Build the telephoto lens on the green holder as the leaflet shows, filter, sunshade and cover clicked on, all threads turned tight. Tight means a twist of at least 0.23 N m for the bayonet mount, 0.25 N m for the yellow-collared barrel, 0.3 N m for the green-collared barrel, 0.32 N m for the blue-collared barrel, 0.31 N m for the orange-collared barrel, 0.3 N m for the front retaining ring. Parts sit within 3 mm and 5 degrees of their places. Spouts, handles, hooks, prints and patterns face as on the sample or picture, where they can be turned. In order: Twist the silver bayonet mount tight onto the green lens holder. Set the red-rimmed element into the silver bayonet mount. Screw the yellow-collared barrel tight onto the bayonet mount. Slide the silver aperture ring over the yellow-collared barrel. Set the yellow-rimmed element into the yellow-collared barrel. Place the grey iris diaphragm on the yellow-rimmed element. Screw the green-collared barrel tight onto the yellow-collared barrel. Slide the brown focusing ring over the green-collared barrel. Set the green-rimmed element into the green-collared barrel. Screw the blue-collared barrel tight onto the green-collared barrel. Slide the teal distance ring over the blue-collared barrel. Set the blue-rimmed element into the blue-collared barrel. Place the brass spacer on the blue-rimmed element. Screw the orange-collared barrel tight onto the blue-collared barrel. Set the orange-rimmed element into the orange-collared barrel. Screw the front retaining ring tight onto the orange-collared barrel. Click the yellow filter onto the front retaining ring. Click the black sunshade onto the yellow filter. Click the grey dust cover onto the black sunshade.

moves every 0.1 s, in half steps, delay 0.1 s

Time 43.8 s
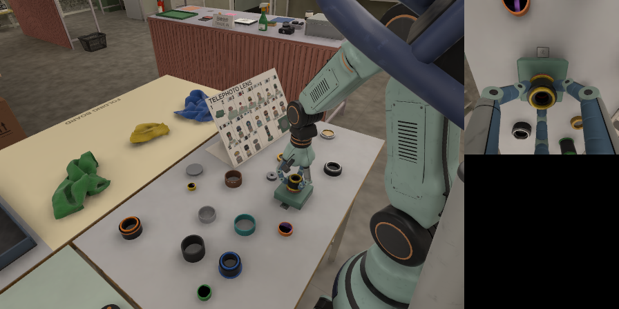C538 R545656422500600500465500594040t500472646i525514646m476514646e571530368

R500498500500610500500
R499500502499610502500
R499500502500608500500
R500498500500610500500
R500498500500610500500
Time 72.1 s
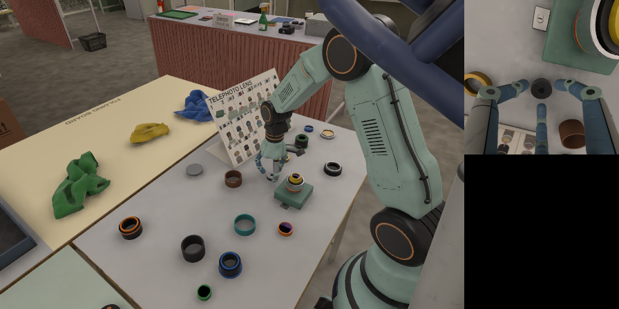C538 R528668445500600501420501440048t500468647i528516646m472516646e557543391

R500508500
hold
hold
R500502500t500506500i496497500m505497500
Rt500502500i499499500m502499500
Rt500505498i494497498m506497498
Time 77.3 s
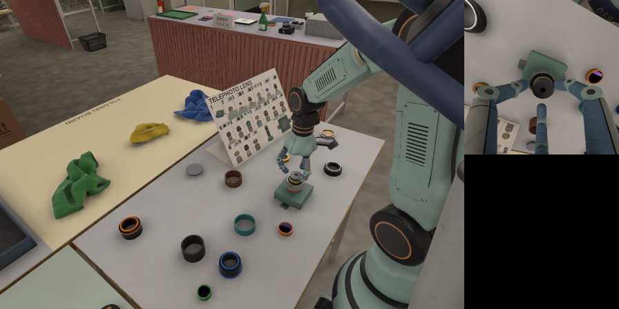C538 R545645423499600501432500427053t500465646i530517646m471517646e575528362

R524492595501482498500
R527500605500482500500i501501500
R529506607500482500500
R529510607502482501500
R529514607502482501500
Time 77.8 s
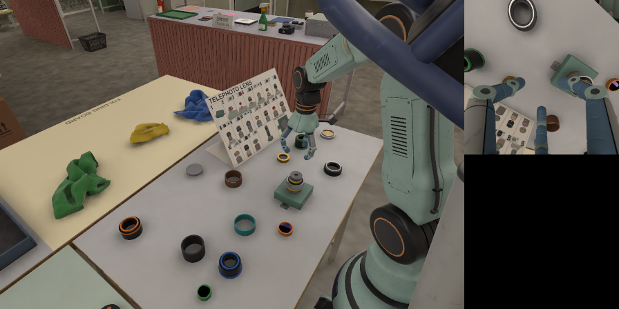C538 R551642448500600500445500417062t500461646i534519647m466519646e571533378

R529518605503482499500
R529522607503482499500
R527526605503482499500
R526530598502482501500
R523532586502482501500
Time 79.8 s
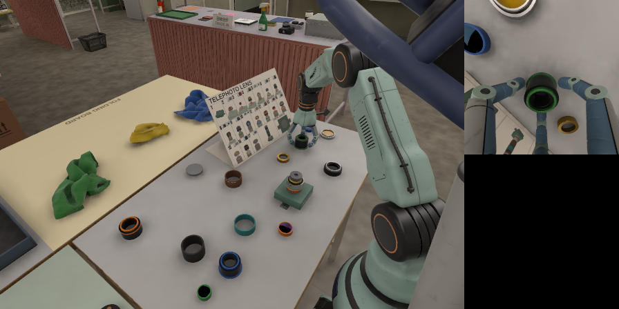C538 R563667493500600501474501403062t500461646i534519647m466519646e571560418

Rt500506500i495497500m505497500
Rt500502500i498499500m502499500
Rt500508498i489494497m510494497
Rt500505500i496498500m504498500
Ri497498501
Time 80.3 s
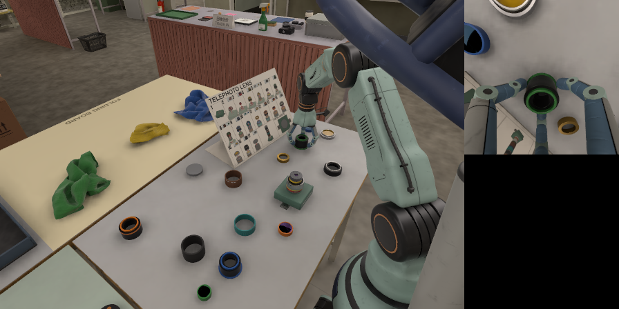C538 R563667493500600501474501403050t500466646i528516645m472516645e571560418

Rt500502500i496498500m503498500
Rt500509497i486492495m513492495
Rt500517493i477487489m522487490
Rt500518493i477487488m523487489
R499498497i478487489
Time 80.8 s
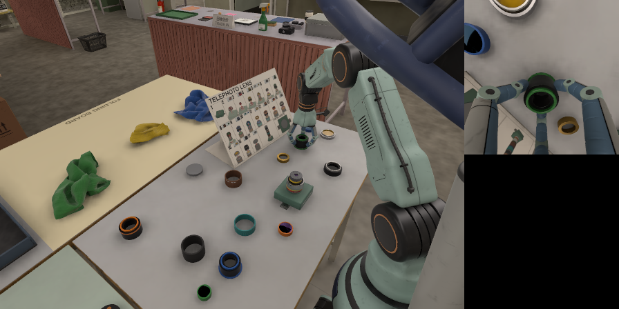C538 R563667493500600501474501403045t500469646i526515646m474515645e571560418

R496478486500496500500
R491454471500490500500
R485438446500484500500m521488490
R480436423500482500500
R477438412500482500500
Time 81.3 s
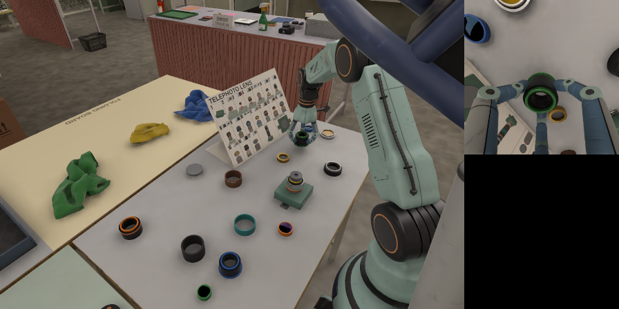C538 R561658486500600501481501402045t500469646i526514645m474515645e571552410

R476442409498482499500
R475448407497482501500
R474454404497482501500
R473462400498482499500
R474470398498482499500
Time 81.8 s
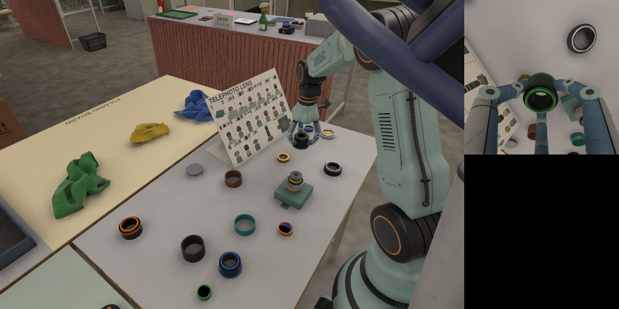C538 R554642458500600502500502400045t500469646i526514645m474515645e571534382

R473480395498482499500t500516494i478489490
R473488395498482499500
R473496400498482499500
R476504409497482501500
R483512433497482501500
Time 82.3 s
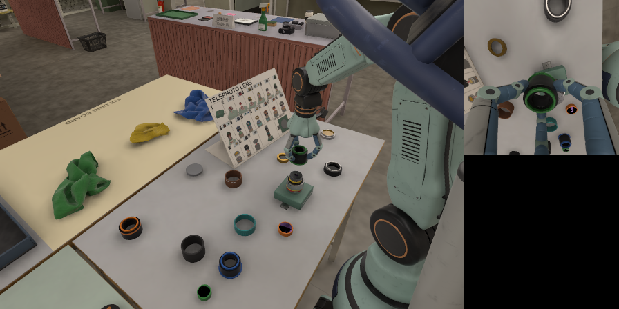C538 R547639430500600502517502401045t500469646i526515645m474515645e576528361

R487518457498482499500
R494514481
hold
R500500500499500502500
hold
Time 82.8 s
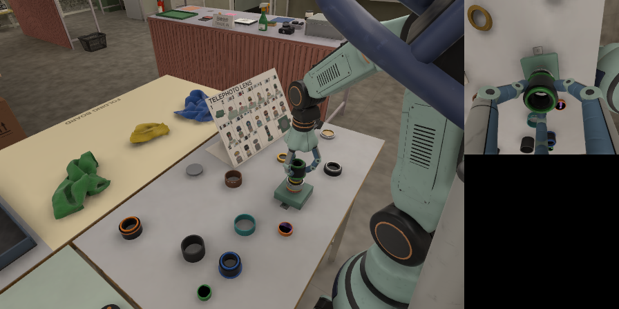C538 R545642422500600501526501403045t500469646i526515645m474515645e576528359

hold
hold
R500504500
R500508500
R500510500
R500512500
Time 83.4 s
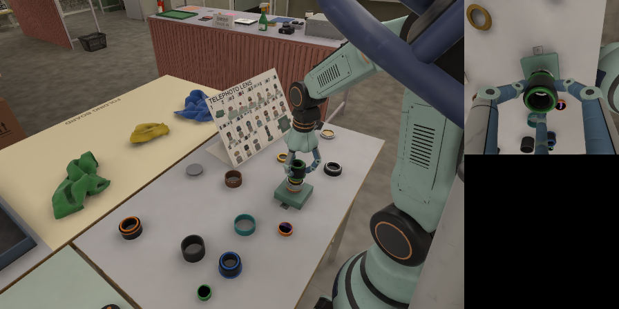C538 R545643422500600501526501403045t500469646i526515645m474515645e576528360

R500512500
R500510500
R501510498
R501510498
R500510500
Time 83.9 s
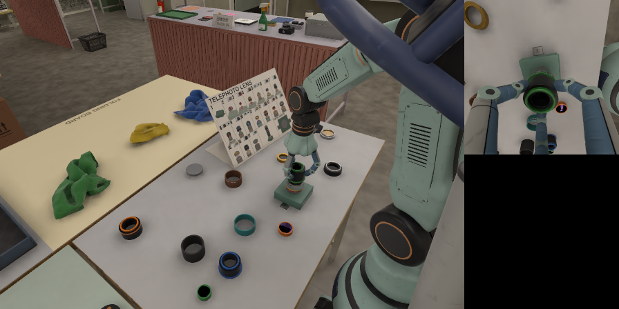C538 R545646422500600501526501404045t500469646i526515645m474515645e575528361

R500510500
R500500500
hold
hold
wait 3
R500500500498506499500
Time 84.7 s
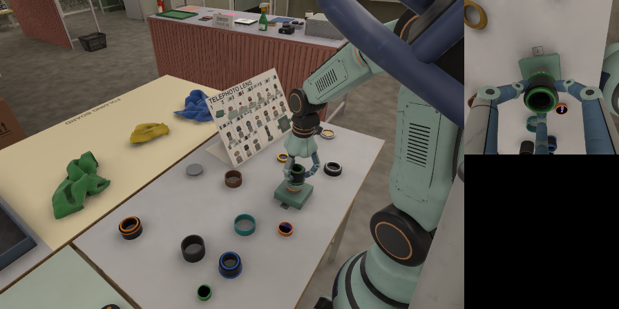C538 R545647422499600501526501403044t500470645i526515645m474515645e575528362

R500500500498542499500
R500500500500582500500
R500500500500600500500
R498500499498602499500
R498500499498602499500
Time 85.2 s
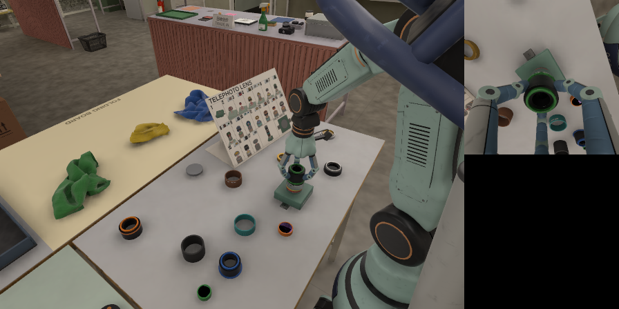C538 R544647422500600501466501406044t500470645i526515645m474515645e575528362

R500500500498602499500
R500500500498602499500
R499500502500602500500
R499500502499604502500
R500500500499604502500
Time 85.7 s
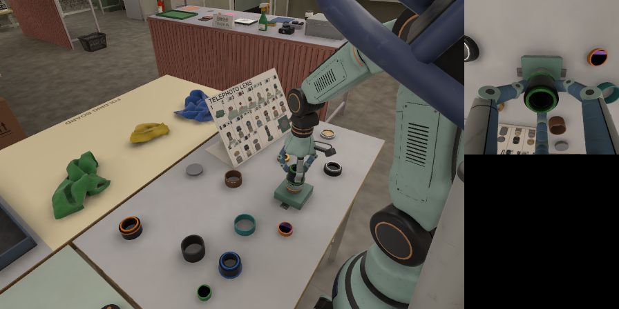C538 R544647422500600501406501466044t500470645i526515646m474516645e575528362

R499500502500604500500
R499500502500604500500i477489490m521486490
R499500502499604502500
R499500502499602502500
R502500501500602500500
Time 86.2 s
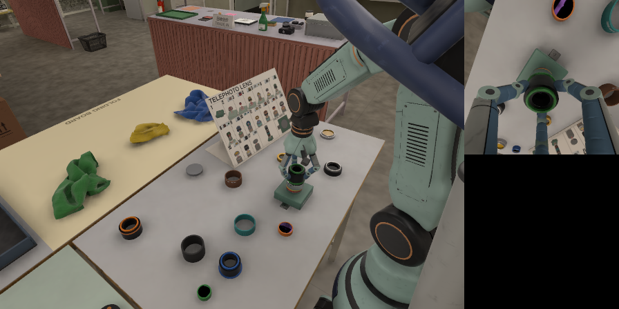C538 R544647422500600500425500566044t500469645i526515646m474515645e574528363

R502500501500604500500
R502500501500604500500
R502500501502604501500
R502500501502602501500
R502500501500602500500
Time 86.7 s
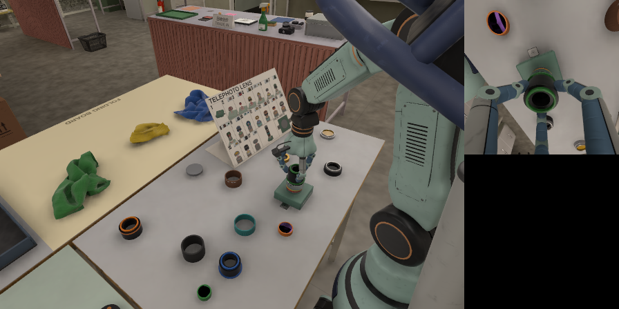C538 R545647422500600500504500600044t500469645i526515646m474515645e574528363

R502500501500602500500
R502500501500604500500
R501500498501604498500
R501500498501602498500
R501500498501604498500
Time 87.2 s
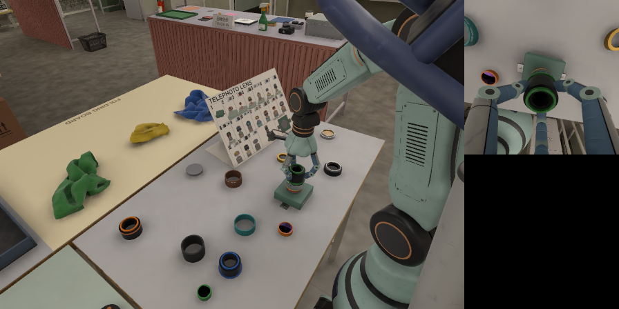C538 R545647422500600500585500553044t500469645i525515646m474515645e574528363

R501500498500602500500
R501502498500602500500
R501500498501602498500
R500500500499604497500
R500502500498596499500
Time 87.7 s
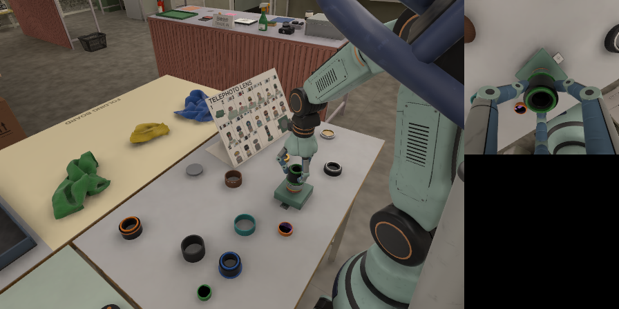C538 R545647422499600501591501459044t500469645i525515646m474515646e575528362

R500500500500560500500
R501500498501522498500
hold
hold
R500502500t500512497i484491493m517490493
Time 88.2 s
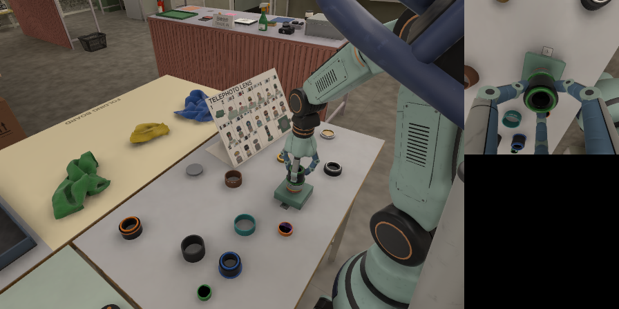C538 R545647422499600501563501423044t500469645i525515646m474515646e575528362

Rt500504499i494497498m506497498
R500500500500498500500t500499500i501500500m499500500
R500502500500494500500t500497500i502502500m497502500
R500502500501476498500t500495500i504502500m496502500
R500502500501454498500
R499500502498430499500
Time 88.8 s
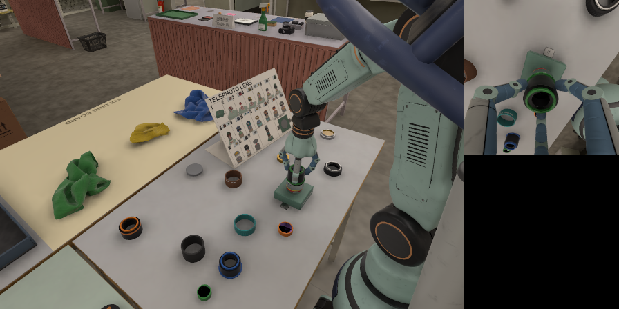C538 R545647422500600501577501436054t500464646i529518646m469517646e575528362

R499500502498410499500i503501500m498501500
R499500502500404500500i503501500m498502500
R500500500500400500500t500499501
R500500500500400500500m499501501
R500500500500402500500t500499501
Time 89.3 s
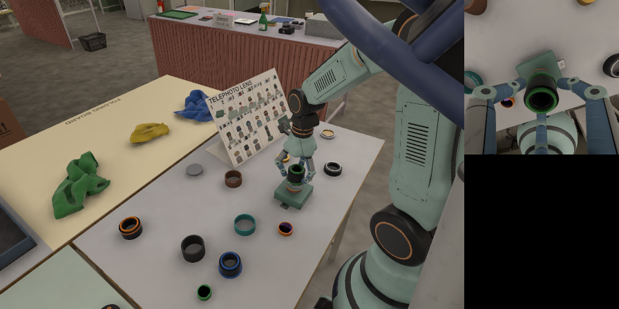C538 R545647422500600501598500521059t500462646i533519646m467519646e574528363

R500500500500402500500t500499500
R500500500500402500500
R500500500500402500500
R500500500500400500500
R500500500500402500500
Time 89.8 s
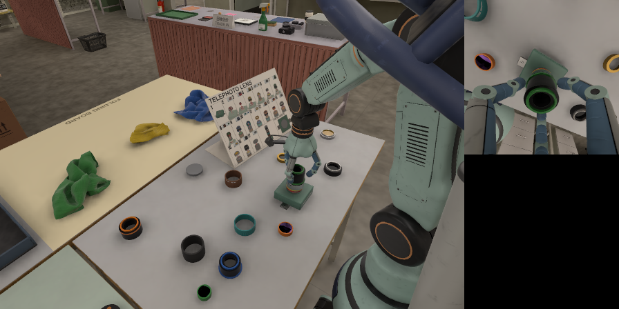C538 R545647422500600501541499591060t500461646i533519646m467519647e575528362

R500500500500402500500
R500500500498400499500
R500500500498400499500
R500500500500400500500
R500500500500400500500
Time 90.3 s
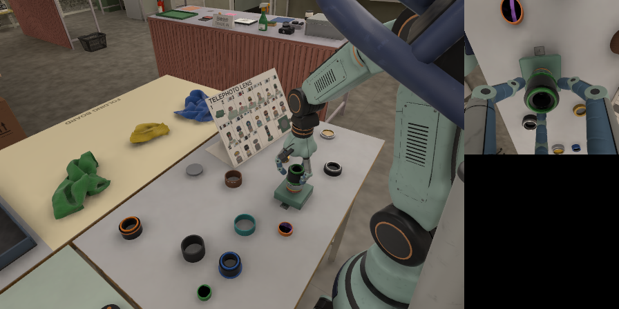C538 R545647422500600501451499587060t500461646i533519646m467519647e575528362

R500500500500400500500
R500500500500400500500i501501501
R500500500500402500500
R500500500500406500500t500506500i495497500m505497500
R500500500500428500500t500510500i491495500
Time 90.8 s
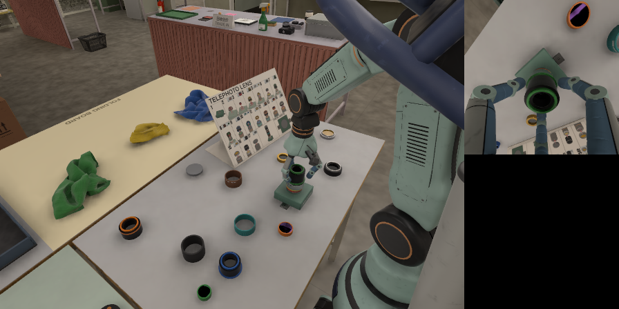C538 R545647422500600501402500520061t500462646i534520647m467519647e575528362

R500500500500454500500t500505500i495497500m505497500
R500500500500478500500t500505500i496497500m505497500
Rt500504499i495496498m506497498
Rt500512496i485491494m515492494
R500500500500500500500t500519493i477486489m523488489
R500500500500506500500t500520492i475486488m524487488
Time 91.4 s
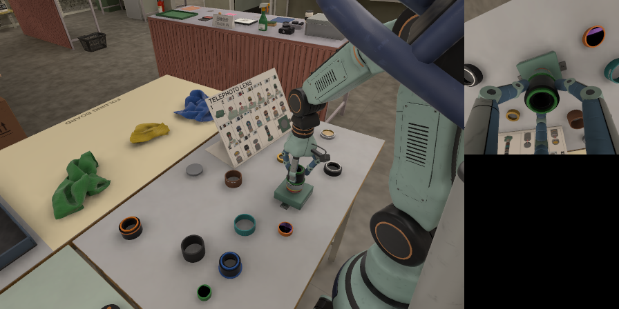C538 R545647422500600501400500490046t500469646i527516646m473515646e575528362

R500500500500546500500
R500500500500588500500
R498500499500604500500
R498500499500608500500t500518493
R499500502500608500500
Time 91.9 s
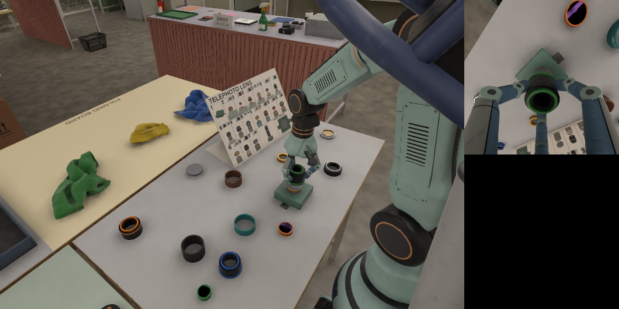C538 R545647422500600501414500552045t500470646i527515646m473515646e575528362

R499500502499610502500
R499500502499608502500
R499500502500610500500
R499500502500610500500
R500500500502610501500
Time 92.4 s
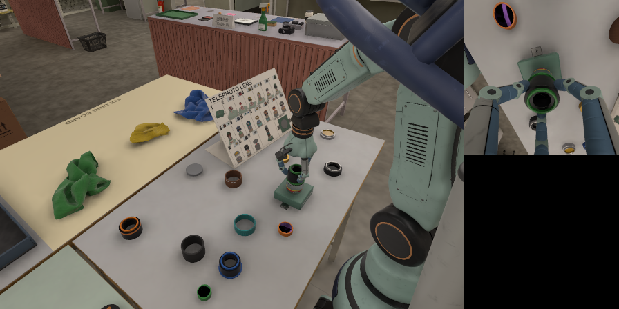C538 R544647422500600500501500600045t500470646i527515646m474515646e574528363

R500500500502610501500
R499500502500608500500
R501500503500610500500
R502500501500608500500
R500500500500608500500
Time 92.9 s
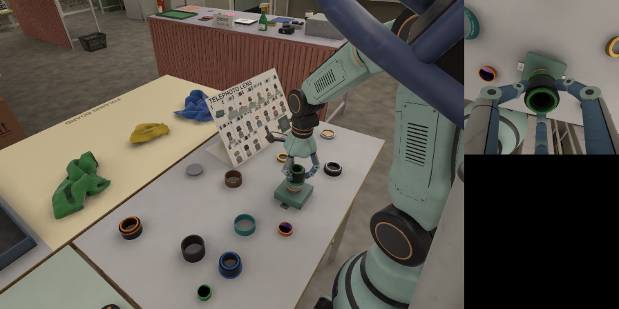C538 R544647422500600500587500550045t500470646i527515646m474515646e574528363

R500500500500608500500
R502500501503610499500
R502500501501608498500
R500500500500610500500
R502500501500602500500
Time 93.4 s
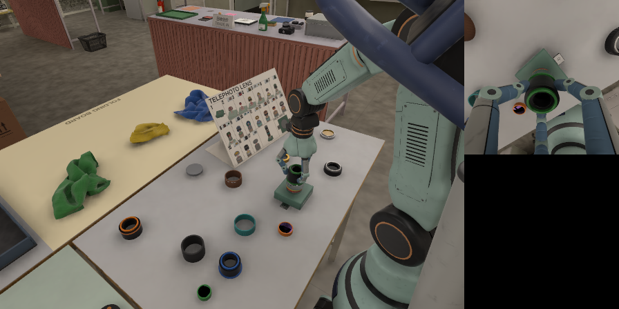C538 R544647422500600500588500452045t500470646i527515646m474515646e574528363

R502500501500562500500
R500500500
R500500500501504498500
hold
hold
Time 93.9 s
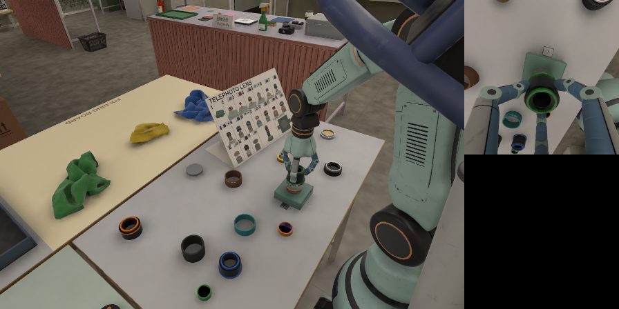C538 R544647422500600501563501422045t500470646i527515646m473515646e574528363

Rt500514495i481491492m517490493
Rt500505498i493497498m506496498
R500500500500498500500t500499500i501500500m499500500
R500500500500494500500t500497500i503501500m498501500
R500500500500478500500t500495500i504502500m496502500
R500500500500454500500t500493500i505503500m495504500
R500500500500430500500m495504500
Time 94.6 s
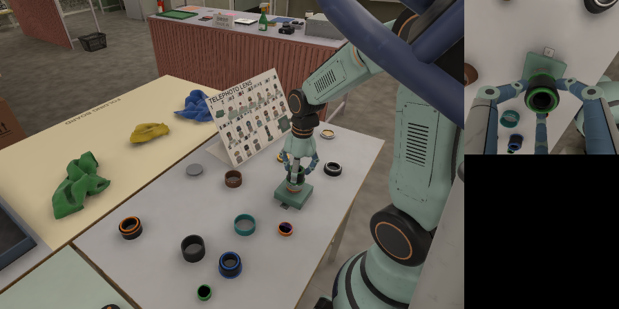C538 R544647422500600501572501431053t500466646i530517647m470517646e574528363

R500500500500410500500m498502500
R500500500500404500500
R500500500500402500500
R500500500500402500500
R500500500500400500500
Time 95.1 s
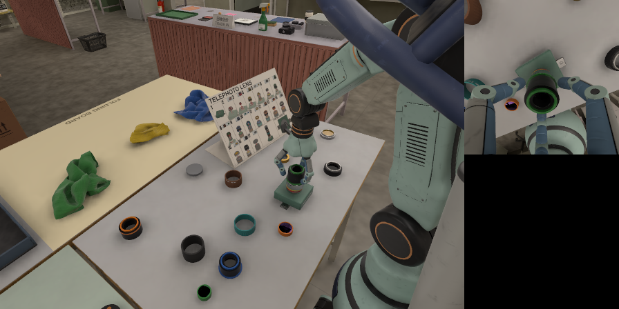C538 R544647422500600501600500509061t500461646i534519647m467519646e574528363

R500500500500400500500
R502500501500400500500
R502500501500402500500
R500500500500402500500
R498500499500402500500
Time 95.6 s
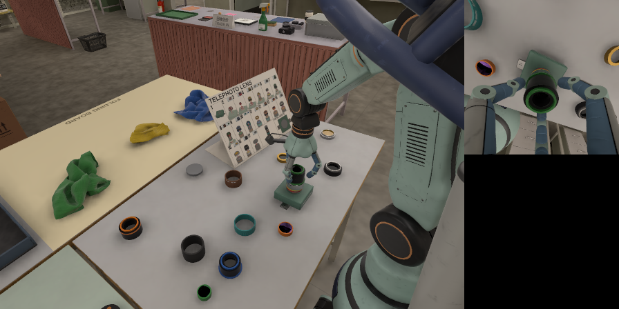C538 R545647422500600501551499586061t500461646i534519647m467519646e574528362

R500500500500400500500
R500500500500400500500
R500500500500402500500
R500500500500402500500
R500500500500400500500
